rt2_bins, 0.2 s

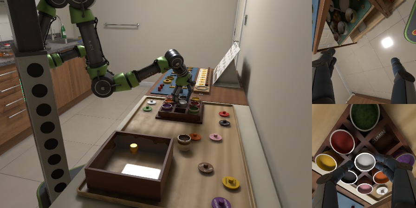R 500 -372 71, 0 0 -100, -100 -3 0, 49, tips 0 -33 145, 12 34 147, -12 33 146. L 308 218 56, 57 0 -82, -82 0 -57, 126, tips 0 75 145, 12 -74 147, -12 -74 147. Base. Camera -215 -1165 510, 52 76 -40, 82 -57 1

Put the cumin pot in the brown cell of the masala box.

0 118 115 143 129 127 122 153 128 127 128 128 129 128 128 129 128 128 128 128 128 128 128 0 128 128 128 128 128 128 128 128 128 128 128 128
